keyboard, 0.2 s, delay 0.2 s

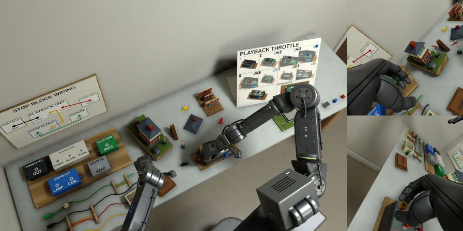R 179 1326 524, 2 100 -1, -97 2 -23, 18, tips 13 24 104, 20 55 105, 6 55 105, -8 33 52, -18 33 48. L -77 1174 418, 0 100 1, 35 1 -94, 24, tips 13 -21 104, 20 -57 105, 5 -58 105, -8 -34 55, -18 -33 50. Base. Camera 2256, 2 87 49, 100 -2 0

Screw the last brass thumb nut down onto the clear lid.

R> d1 f1 w2 q22 x6 thumb 0 2 0 index 0 -2 0 middle 1 0 0 L> d1 w1
